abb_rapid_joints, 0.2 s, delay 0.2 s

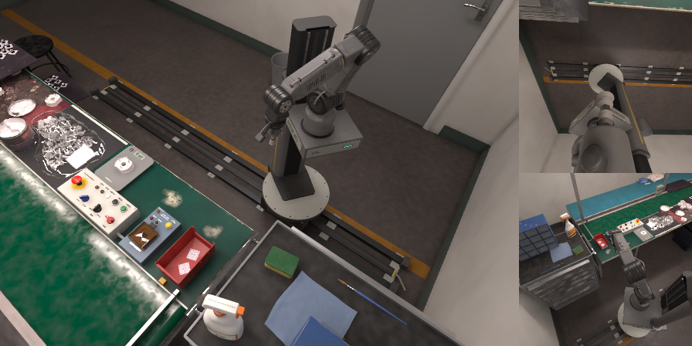R joints -26 19 -91 108 19 73 145, 293 -313 346, 0 -2 -100, -59 -81 2, 40. Torso joints 466. Base. Camera 1000 -595 1192, -56 19 -80, 28 96 4
MoveAbsJ [-25.6,18.9,-91.0,107.7,19.0,72.5,145.2], vmax, fine, tool0;
g_MoveTo 40.0;
Set_torso [465.6];
Set_base [0.0,0.0,0.0];

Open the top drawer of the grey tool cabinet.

MoveAbsJ [-24.6,24.4,-81.5,105.0,3.9,72.3,146.6], vmax, fine, tool0;
Set_base [0.1,0.1,0.0];
